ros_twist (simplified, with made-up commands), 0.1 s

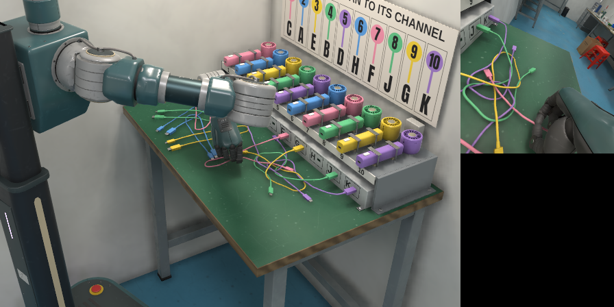R 393 -293 19, 17 -6 -98, -60 -80 -5, 0, tips 17 40 106, 19 51 108, 6 45 62, -10 42 56, -22 41 51. Base. Camera -605 -1108 892, 64 54 -55, 64 -76 0

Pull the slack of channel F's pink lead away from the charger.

twist: {linear: {x: -0.059, y: 0.026, z: 0.091}, angular: {x: 0.08, y: 0.04, z: -0.08}}
gripper: {position: 0.000}
thumb: {thumb_x: -0.001, thumb_y: 0.019, thumb_z: -0.006}
index: {index_x: -0.001, index_y: -0.019, index_z: -0.006}
middle: {middle_x: 0.000, middle_y: 0.000, middle_z: 0.000}
ring: {ring_x: 0.004, ring_y: 0.017, ring_z: -0.006}
little: {little_x: 0.000, little_y: 0.000, little_z: 0.000}
cmd_vel: {linear: {x: 0.000, y: 0.000}, angular: {z: 0.00}}
